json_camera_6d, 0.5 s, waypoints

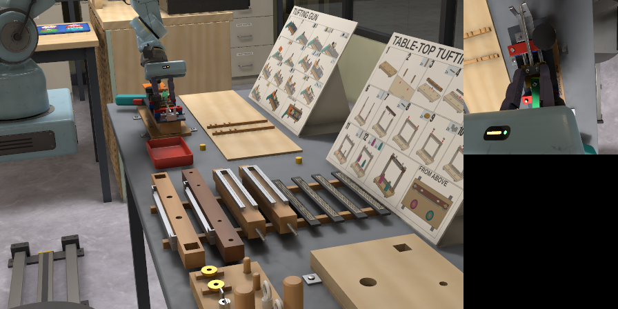R -184 -146 1578, 17 96 -23, -97 12 -22, 27. Base. Camera 1218, -4 -94 -33
{"arm": {"position": [-0.184, -0.146, 1.578], "rotation": [0.179, -0.264, -0.948, -0.969, 0.118, -0.215], "gripper": 0.027}, "base": [0.000, 0.000, 0.000]}

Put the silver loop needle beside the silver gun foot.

{"arm": {"position": [-0.184, -0.148, 1.577], "rotation": [0.179, -0.264, -0.948, -0.969, 0.117, -0.216], "gripper": 0.042}, "base": [0.000, 0.000, 0.000]}
